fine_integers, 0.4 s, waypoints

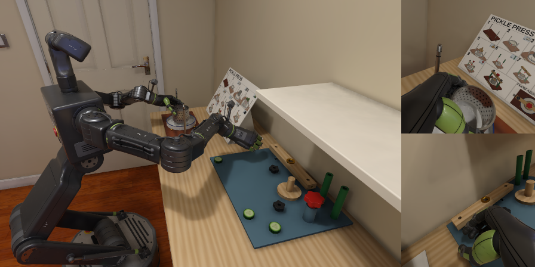R 621 -437 81, 74 19 -64, 24 -97 -1, 19, tips 15 30 125, 21 64 125, 4 64 125, -13 64 121, -28 66 109. L 507 -11 108, 42 -69 -60, -85 -53 1, 86, tips 14 4 124, 21 -97 126, 3 -97 126, -13 -94 122, -28 -93 108. Base. Camera -113 -1014 637, 52 69 -50, 79 -61 -1
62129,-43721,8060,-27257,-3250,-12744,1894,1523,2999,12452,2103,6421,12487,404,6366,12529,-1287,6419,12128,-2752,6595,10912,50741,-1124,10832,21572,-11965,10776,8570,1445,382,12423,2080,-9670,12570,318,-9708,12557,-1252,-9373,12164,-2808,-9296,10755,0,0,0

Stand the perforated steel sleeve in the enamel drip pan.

62121,-43713,8073,-27255,-3254,-12745,1925,1494,2924,12372,2106,6412,12484,373,6351,12508,-1285,6423,12125,-2737,6542,10906,50721,-1014,9795,21570,-11965,10780,7067,1543,-1874,12537,2064,-8220,12741,298,-9150,12565,-1262,-9080,12205,-2808,-9293,10757,-4,-11,2
